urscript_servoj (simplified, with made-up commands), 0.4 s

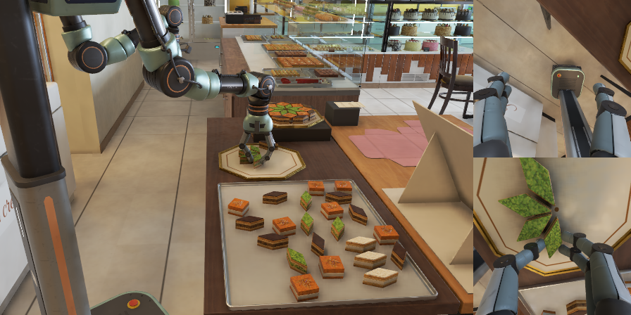R joints 15 -6 67 -6 -82 48, 489 -186 35, 0 0 -100, 70 -71 0, 21, tips 0 -19 146, 12 21 147, -12 17 146. L joints 7 -4 108 -5 -115 89, 437 219 202, 0 0 -100, 0 -100 0, 126, tips 0 75 145, 12 -74 147, -12 -74 147. Torso joints 945. Base. Camera -287 -1033 546, 58 71 -41, 78 -63 1
right: servoj([0.2582, -0.1123, 1.1661, -0.1132, -1.4260, 0.8383])
right: rq_move(213)
right: set_thumb([0.000, -0.019, 0.146])
right: set_index([0.012, 0.021, 0.147])
right: set_middle([-0.012, 0.017, 0.146])
left: servoj([0.1171, -0.0742, 1.8890, -0.0813, -2.0060, 1.5453])
left: rq_move(0)
left: set_thumb([0.000, 0.075, 0.145])
left: set_index([0.012, -0.074, 0.147])
left: set_middle([-0.012, -0.074, 0.147])
set_torso([0.945])
set_base([0.000, 0.000, 0.0000])

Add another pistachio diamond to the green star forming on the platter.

right: servoj([0.2622, -0.1141, 1.1527, -0.1152, -1.4140, 0.8407])
right: rq_move(216)
right: set_thumb([0.000, -0.018, 0.145])
right: set_index([0.012, 0.019, 0.146])
right: set_middle([-0.012, 0.018, 0.147])
set_base([0.000, 0.000, -0.0001])
